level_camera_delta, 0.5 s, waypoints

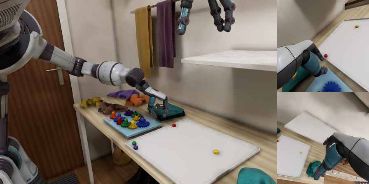R 183 -7 608, 0 100 0, 92 0 38, 119, tips 21 -14 152, 30 130 154, 6 130 155. L 83 440 1084, 1 100 -8, -100 0 -10, 16, tips 22 -33 153, 23 -84 154, 9 -54 93. Camera 518, -2 26 96, 100 8 0

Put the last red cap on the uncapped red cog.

R500500500500500500500t500500500i500500500 L572529495501443500501t500500500i500500500m500500500
